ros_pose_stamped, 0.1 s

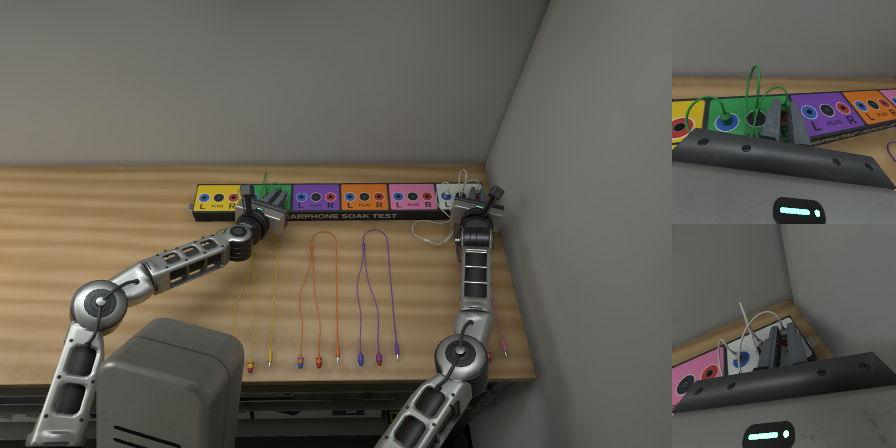R 750 -519 62, 91 -21 -36, -23 -97 0, 11. L 725 -38 62, 90 -29 -33, -31 -95 0, 11. Base. Camera 15 -197 977, 57 2 -82, 4 -100 1
right_pose: {position: {x: 0.7503, y: -0.5185, z: 0.0618}, orientation: {x: 0.819, y: -0.096, z: 0.562, w: 0.063}}
right_gripper: {position: 0.0107}
left_pose: {position: {x: 0.7249, y: -0.0383, z: 0.0620}, orientation: {x: 0.806, y: -0.129, z: 0.570, w: 0.091}}
left_gripper: {position: 0.0107}
base: {forward: 0.0000, left: 0.0000, turn_left: 0.000}

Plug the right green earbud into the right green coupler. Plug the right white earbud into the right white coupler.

right_pose: {position: {x: 0.7504, y: -0.5185, z: 0.0470}, orientation: {x: 0.824, y: -0.096, z: 0.555, w: 0.064}}
right_gripper: {position: 0.0000}
left_pose: {position: {x: 0.7249, y: -0.0383, z: 0.0471}, orientation: {x: 0.809, y: -0.130, z: 0.566, w: 0.091}}
left_gripper: {position: 0.0000}
